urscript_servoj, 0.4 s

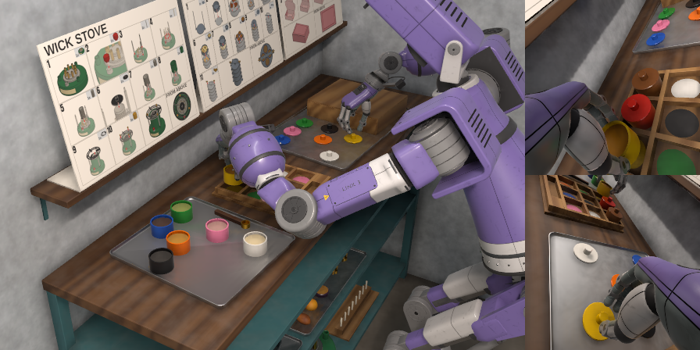R joints 82 90 -64 114 102 -43 -29, 439 -328 45, 0 0 -100, 71 71 0, 20, tips 15 29 125, 24 64 125, 6 64 125, -10 40 66. L joints 83 27 -35 89 57 -81 -12, 610 102 71, 1 0 -100, -68 73 0, 48, tips 15 -14 124, 24 -77 125, 6 -78 125, -10 -43 56. Torso joints 350. Base. Camera -150 1377 924, 40 -76 -51, -88 -47 1
servoj([1.4311, 1.5674, -1.1164, 1.9890, 1.7780, -0.7559, -0.5113]) # right
rq_move(203) # right
set_thumb([0.015, 0.029, 0.125]) # right
set_index([0.024, 0.064, 0.125]) # right
set_middle([0.006, 0.064, 0.125]) # right
set_ring([-0.010, 0.040, 0.066]) # right
servoj([1.4404, 0.4646, -0.6029, 1.5447, 0.9943, -1.4138, -0.2054]) # left
rq_move(127) # left
set_thumb([0.015, -0.014, 0.124]) # left
set_index([0.024, -0.077, 0.125]) # left
set_middle([0.006, -0.078, 0.125]) # left
set_ring([-0.010, -0.043, 0.056]) # left
set_torso([0.350])
set_base([0.000, 0.000, 0.0000])

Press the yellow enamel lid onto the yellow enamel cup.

servoj([1.4123, 1.5552, -1.1290, 1.9812, 1.7626, -0.7292, -0.5148]) # right
set_thumb([0.015, 0.030, 0.124]) # right
set_ring([-0.010, 0.040, 0.065]) # right
servoj([1.4171, 0.4672, -0.6059, 1.5450, 0.9855, -1.3914, -0.2123]) # left
rq_move(167) # left
set_thumb([0.016, -0.033, 0.121]) # left
set_index([0.023, -0.067, 0.124]) # left
set_middle([0.006, -0.070, 0.123]) # left
